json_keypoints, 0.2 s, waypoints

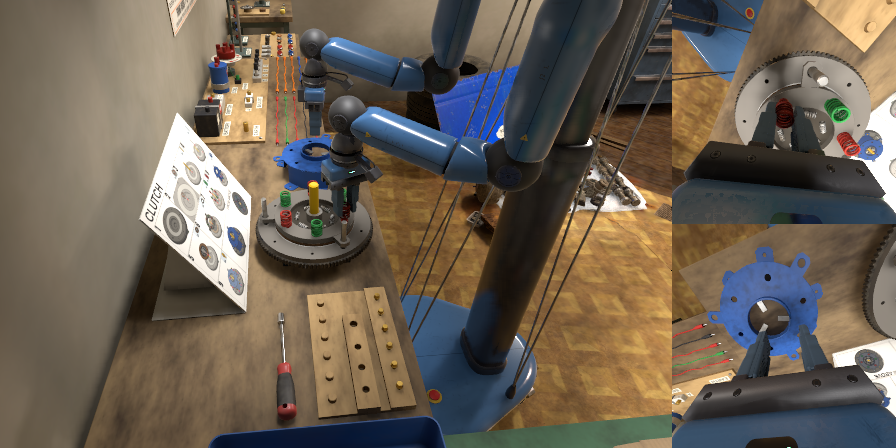R 409 -298 165, 0 0 -100, 14 99 0, 42. L 366 43 135, 0 0 -100, 93 37 0, 24. Base. Camera 476 855 742, -9 -78 -63, -99 10 1
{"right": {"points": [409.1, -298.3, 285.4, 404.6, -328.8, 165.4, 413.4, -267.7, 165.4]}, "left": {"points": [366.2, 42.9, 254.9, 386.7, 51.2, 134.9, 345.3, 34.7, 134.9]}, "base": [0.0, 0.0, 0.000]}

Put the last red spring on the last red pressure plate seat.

{"right": {"points": [409.0, -298.4, 285.6, 404.6, -328.9, 165.5, 413.4, -267.7, 165.6]}, "left": {"points": [365.6, 43.1, 247.8, 381.4, 49.5, 127.8, 349.5, 36.9, 127.8]}, "base": [0.3, -0.5, 0.000]}
